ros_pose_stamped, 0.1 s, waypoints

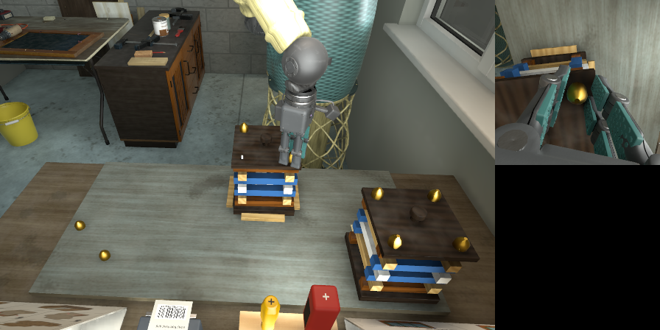R 688 -102 1044, 0 0 -100, 95 -32 0, 30. Base. Camera 1261 -151 1514, -74 -8 -67, -11 99 0
pose: {position: {x: 0.6879, y: -0.1016, z: 1.0439}, orientation: {x: -0.813, y: -0.582, z: -0.002, w: 0.001}}
gripper: {position: 0.0304}
base: {forward: 0.0000, left: 0.0000, turn_left: 0.000}

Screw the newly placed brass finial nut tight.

pose: {position: {x: 0.6881, y: -0.1021, z: 1.0430}, orientation: {x: -0.493, y: -0.870, z: -0.005, w: 0.000}}
base: {forward: 0.0002, left: 0.0001, turn_left: 0.000}
